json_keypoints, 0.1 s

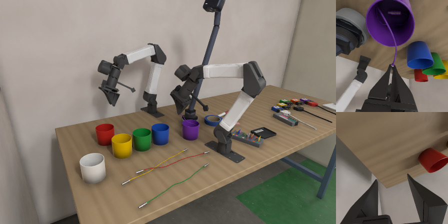R 339 -303 123, 47 8 -88, 19 96 19, 75. L 130 51 135, 19 -51 -84, 94 34 1, 8. Camera 843 819 583, -59 -71 -39, -78 63 2
{"right": {"points": [282.1, -312.8, 228.4, 329.5, -348.6, 113.8, 347.9, -257.2, 132.3]}, "left": {"points": [107.8, 112.1, 235.1, 143.4, 55.3, 134.6, 117.4, 46.0, 134.4]}}

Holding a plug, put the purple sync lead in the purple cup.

{"left": {"points": [83.0, 111.5, 231.0, 105.9, 50.7, 129.6, 86.3, 46.7, 129.5]}}
